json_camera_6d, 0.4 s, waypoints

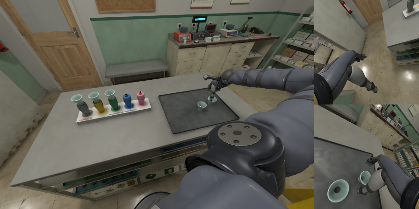R 364 -72 755, 0 71 70, 23 -68 69, 85, tips 15 -3 124, 24 97 125, 7 97 126, -10 41 66, -21 39 59. L -578 330 69, 0 71 70, 65 53 -54, 96, tips 15 12 123, 21 -106 124, 4 -106 125, -13 -107 122, -28 -104 102. Base. Head -41 45. Camera 579, 0 -71 -70
{"right": {"position": [0.364, -0.072, 0.755], "rotation": [-0.974, -0.162, 0.159, 0.227, -0.683, 0.694], "gripper": 0.085, "thumb": [0.015, -0.003, 0.124], "index": [0.024, 0.097, 0.125], "middle": [0.007, 0.097, 0.126], "ring": [-0.010, 0.041, 0.066], "little": [-0.021, 0.039, 0.059]}, "left": {"position": [-0.578, 0.330, 0.069], "rotation": [0.760, -0.458, 0.461, 0.650, 0.534, -0.540], "gripper": 0.096, "thumb": [0.015, 0.012, 0.123], "index": [0.021, -0.106, 0.124], "middle": [0.004, -0.106, 0.125], "ring": [-0.013, -0.107, 0.122], "little": [-0.028, -0.104, 0.102]}, "base": [0.000, 0.000, 0.000], "head": [-0.708, 0.781]}

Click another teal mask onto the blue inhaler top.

{"right": {"position": [0.395, -0.064, 0.767], "rotation": [-0.965, -0.184, 0.188, 0.263, -0.683, 0.681], "gripper": 0.085, "thumb": [0.015, -0.003, 0.125], "index": [0.024, 0.097, 0.125], "middle": [0.006, 0.097, 0.125], "ring": [-0.010, 0.041, 0.065], "little": [-0.021, 0.039, 0.059]}, "left": {"position": [-0.579, 0.330, 0.070], "rotation": [0.760, -0.458, 0.462, 0.650, 0.534, -0.540], "gripper": 0.096, "thumb": [0.015, 0.012, 0.123], "index": [0.021, -0.106, 0.124], "middle": [0.004, -0.106, 0.125], "ring": [-0.013, -0.107, 0.122], "little": [-0.028, -0.104, 0.102]}, "base": [0.000, 0.000, 0.000], "head": [-0.708, 0.781]}
